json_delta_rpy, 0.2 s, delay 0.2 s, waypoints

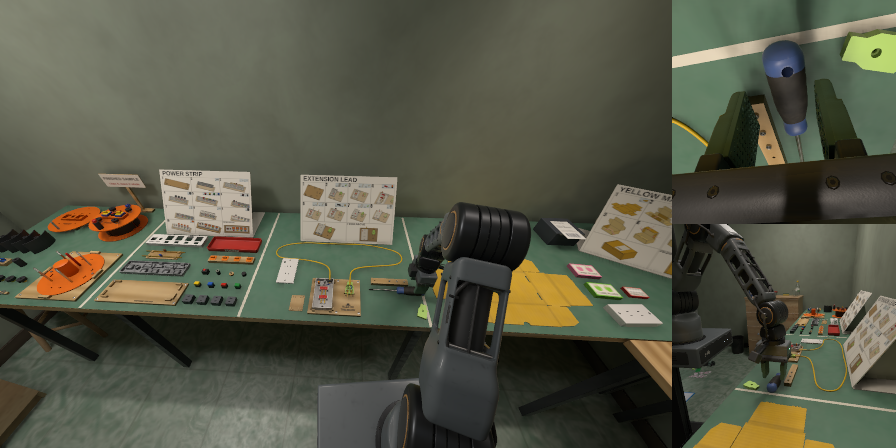R 472 -159 58, -1 1 -100, -99 11 1, 46. Base. Camera 25 161 745, 75 -4 -66, -6 -100 0

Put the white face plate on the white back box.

{"arm": {"position": {"x": 24.5, "y": 78.7, "z": 20.0}, "rotation": {"roll": -0.2, "pitch": -0.2, "yaw": -14.6}, "grip": 0.89}, "base": {"forward": 0.3, "left": 0.0, "turn_left": 0.0}}
